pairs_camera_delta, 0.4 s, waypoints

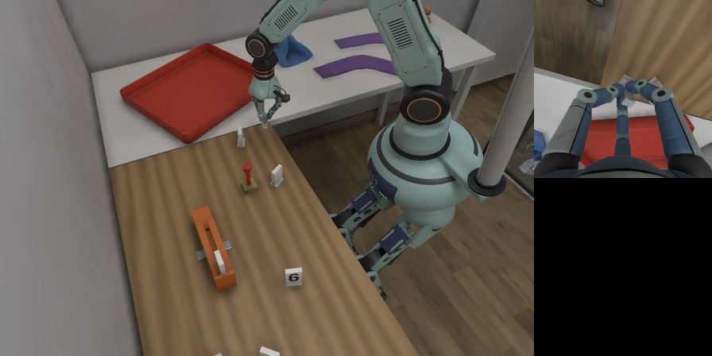R -4 -195 1211, 3 66 75, -98 17 -12, 7, tips 0 -8 146, 12 6 147, -12 6 146. Base. Camera 879, -3 -66 -75

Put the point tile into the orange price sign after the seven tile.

position x=-32 y=+27 z=-61 rotation rx=-0.3 ry=-11.4 rz=-13.3 grip=-7 thumb thumb_x=+0 thumb_y=+4 thumb_z=-2 index index_x=-6 index_y=-3 index_z=-3 middle middle_x=+6 middle_y=-4 middle_z=-3 | base forward=+0 left=+0 turn_left=+0.0
